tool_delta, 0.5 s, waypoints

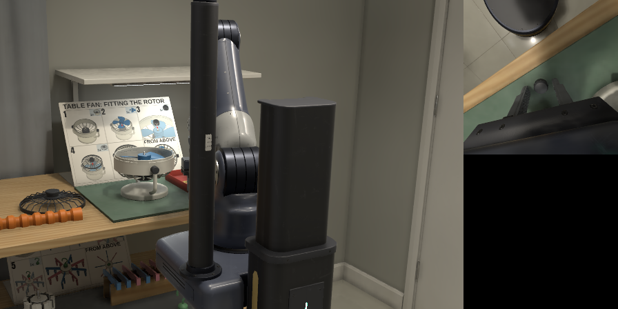R -84 548 1705, 0 100 -1, -96 0 -28, 48. Base. Camera 1416, 1 24 97, 100 -3 0

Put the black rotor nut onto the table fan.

R500500504500500500460 B500500500
